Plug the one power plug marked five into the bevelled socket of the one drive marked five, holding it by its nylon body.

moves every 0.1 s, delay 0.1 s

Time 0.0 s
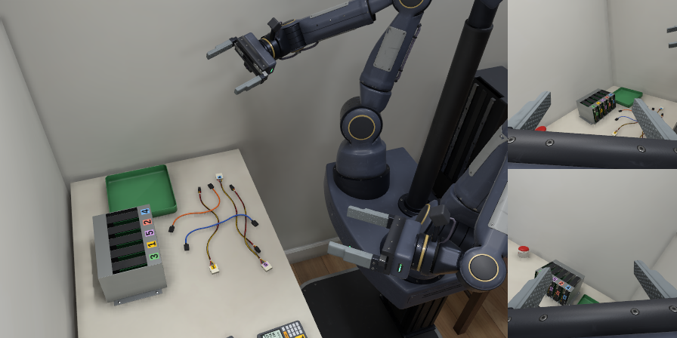C544 R480662504422511439440459569110e595621529 L538665385410507542543523588110e627619414

hold
R501503497500498499500
R503509492500496498494
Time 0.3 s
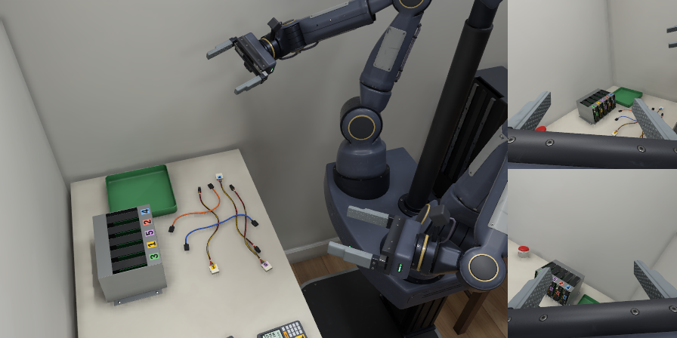C544 R480662504422512438440459569110e595621529 L538665385410507542543523588110e627619414

R505516486500492497500
R507523480500489495490
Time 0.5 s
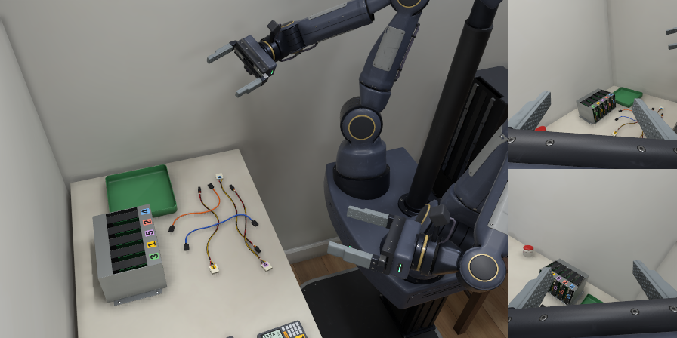C544 R480665502425513435436460566104e594621529 L538665385410507542543523588110e627619414

R508529476501487494500
R510535472501485493494
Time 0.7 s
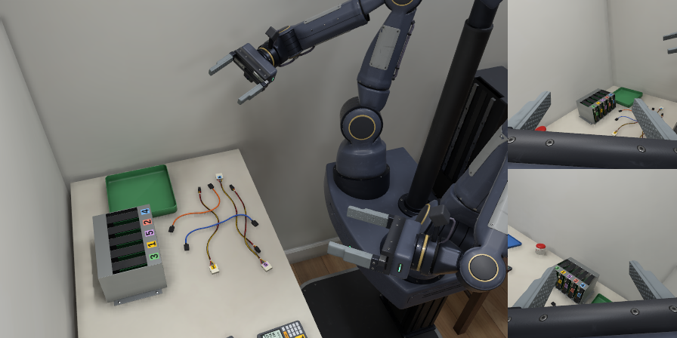C544 R482670497431516429429463560098e590620530 L538666385410507542543523588110e627619414

R511537469501484493500
R511538468502483493494
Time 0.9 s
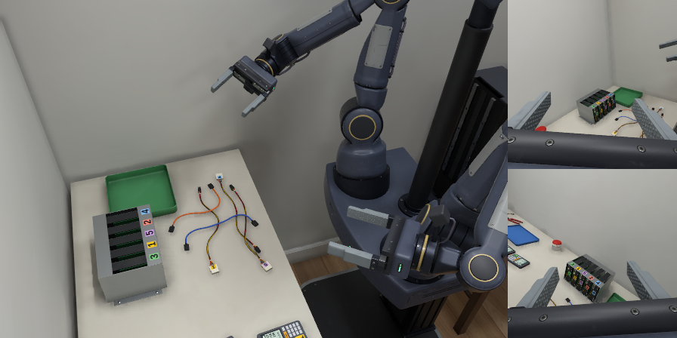C544 R484678491441520422421466551092e584620532 L538666385410507542543523588110e627619414

R511538468503483493500
R512539467503483493494
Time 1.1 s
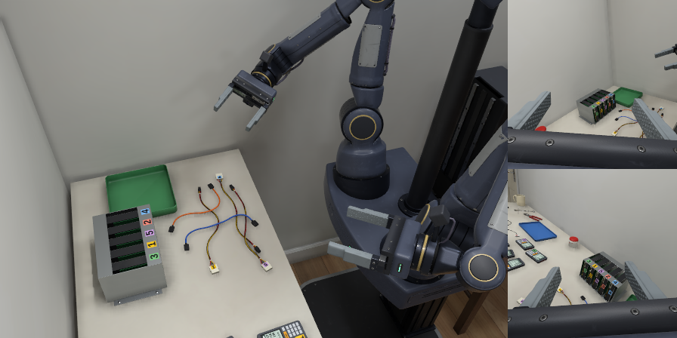C544 R486686484452524416414470541086e575619533 L538666385410507542543523588110e627619414

R512538468503484493500
R513539467504484493494
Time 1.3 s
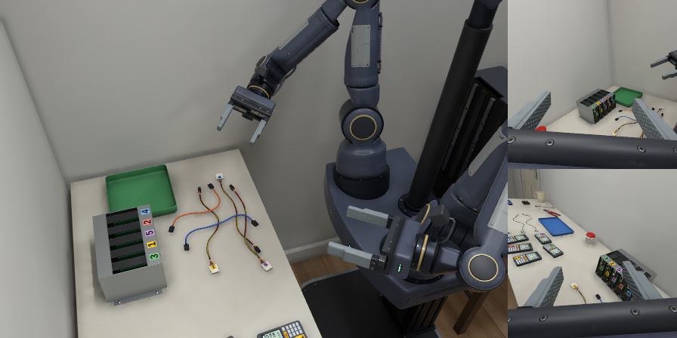C544 R489694477464528411408473529080e566620534 L538666385410507542543523588110e627619414

R512539469505484494500
R512539469505483494493
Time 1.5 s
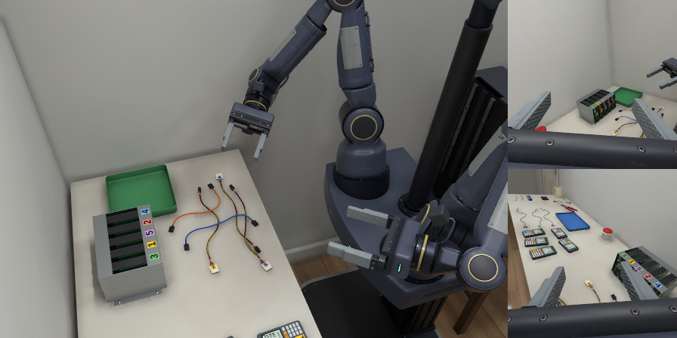C544 R492702471476532408404477517074e555622534 L538666385410507542543523588110e627619414

R513540469505483494500
R513539470506484495494
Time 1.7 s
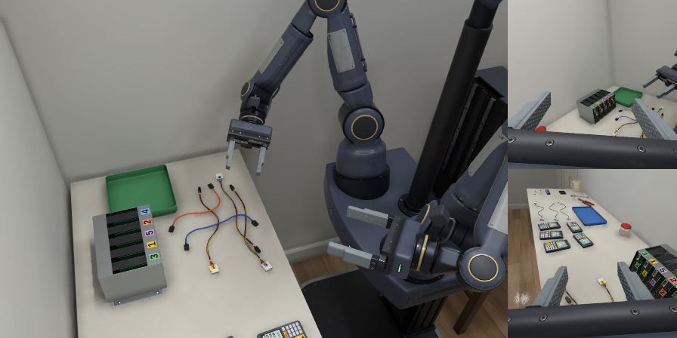C544 R494711464489536407402481504067e545624533 L538666384410507542543523588110e627619414

R512538471506484496500
R512538472506484496494
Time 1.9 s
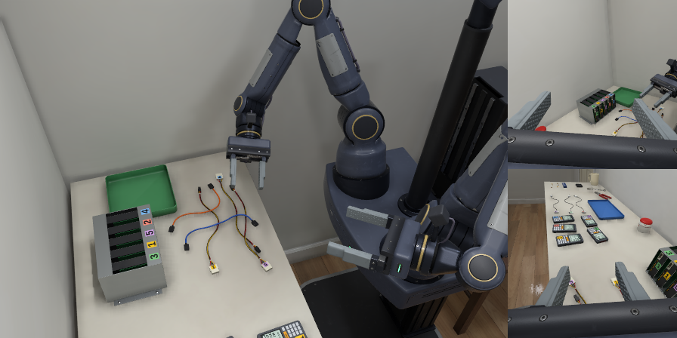C544 R497719458502540408402485492061e535628531 L538666384410507542543523588110e627619414

R512536474507484496500
R513536476507484497494
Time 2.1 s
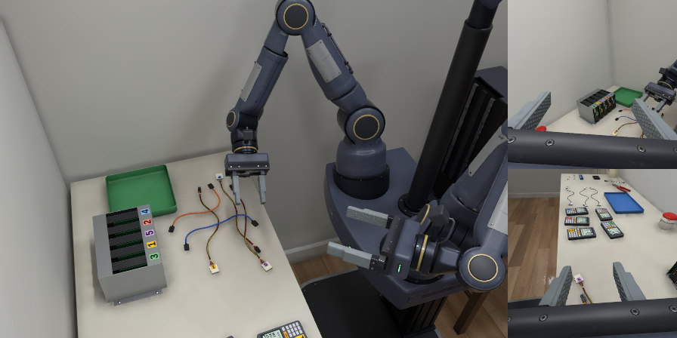C544 R499728452514544411403488479055e525633527 L538666384410507542543523588110e627619414

R512535477507484498500
R512535479508484498494
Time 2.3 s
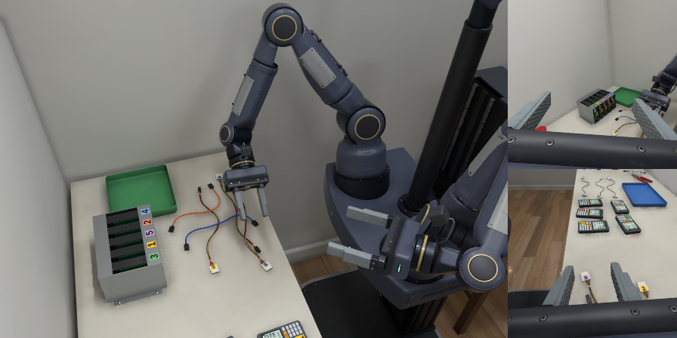C544 R502735447525548416406492467049e517637522 L538666384410507542543523588110e627619414

R511534481508484498500
R510532484508485499494
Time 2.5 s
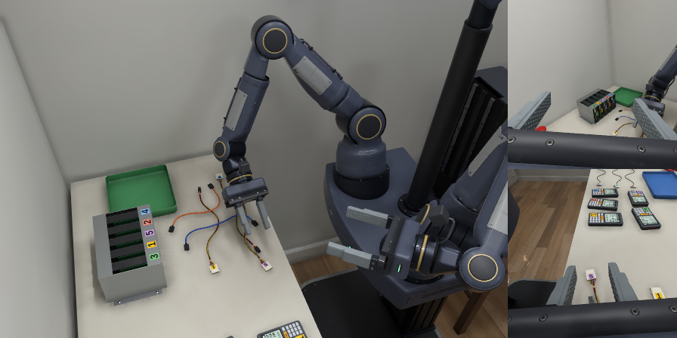C544 R504743442536552422411495456043e511642515 L538666384410507542543523588110e627619414

R510528487506488500500
R508524489504493500500
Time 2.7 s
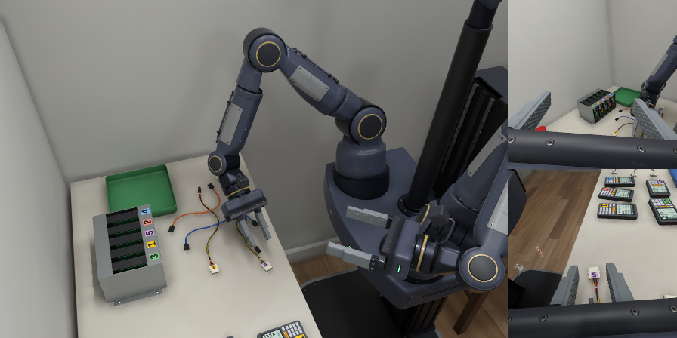C544 R506750439544556430416499446037e506647508 L538666384410507542543523588110e627619414

R506518492502497500500
R504512495
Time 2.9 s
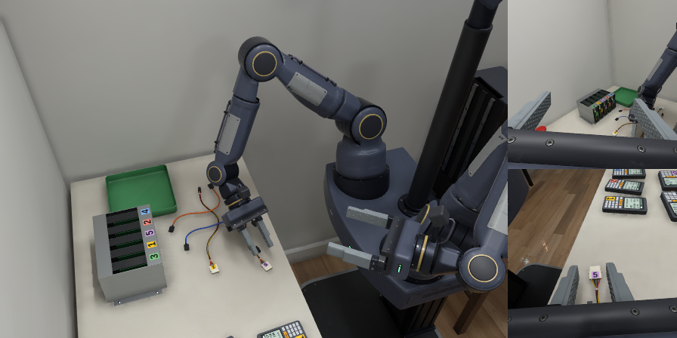C544 R507755436547557433418500442037e504651504 L538666384410507542543523588110e627619414

R502506497
R501502499
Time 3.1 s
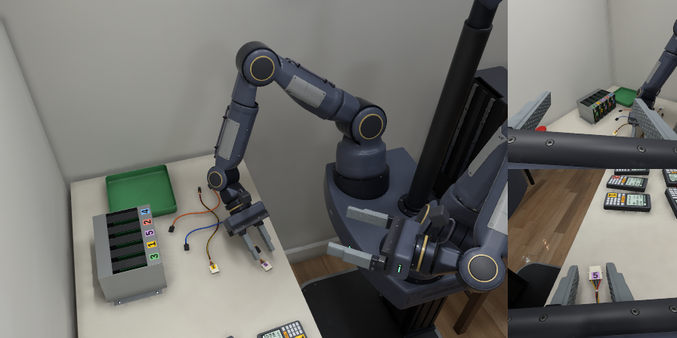C544 R508757436548557433418500442037e502653502 L538666384410507542543523588110e627619414

R501500500
hold
hold
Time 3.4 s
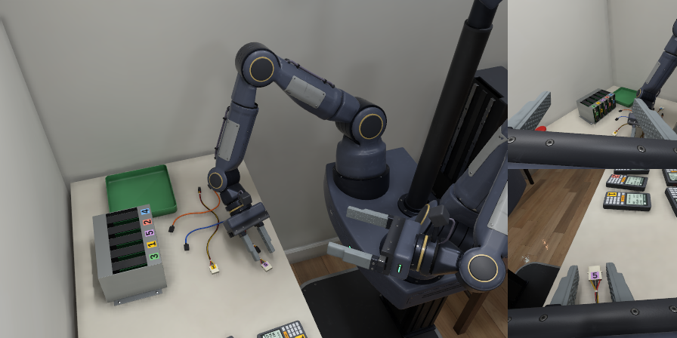C544 R508757435547557433418500442037e502653502 L538666384410507542543523588110e627619414

hold
hold
R501499501
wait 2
R501499500500499500497
R502502498
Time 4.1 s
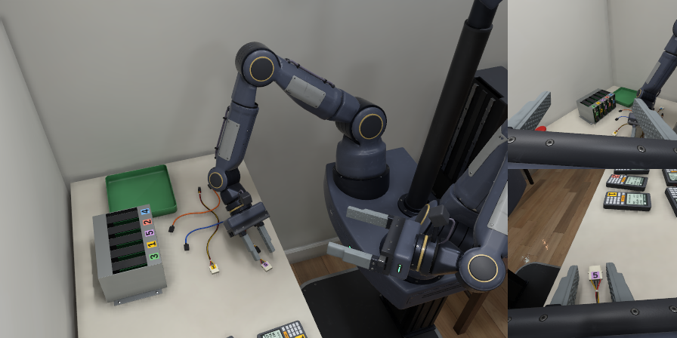C544 R508757435547557433418500442037e502653502 L538666384410507542543523588110e627619414

R503506496
R503509495
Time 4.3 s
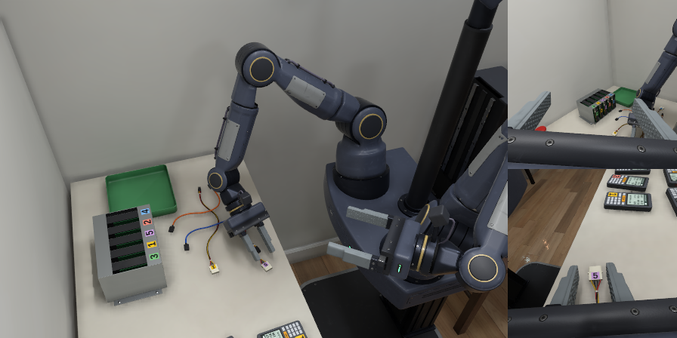C544 R508757435548557434419500442035e502654501 L538666384410507542543523588110e627619414

R502510496500500501500
R501510498
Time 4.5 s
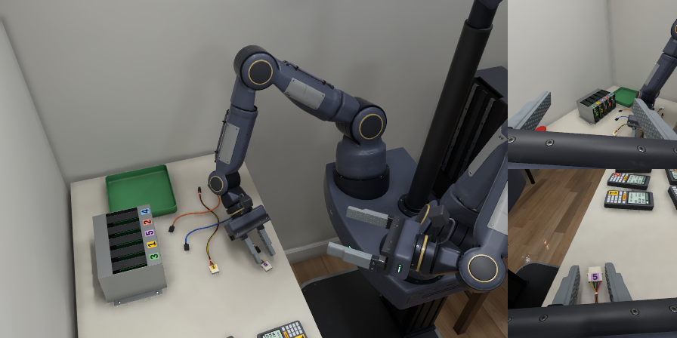C544 R509759434548557434419500441034e501655500 L538666384410507542543523588110e627619414

R501509499
R501506500
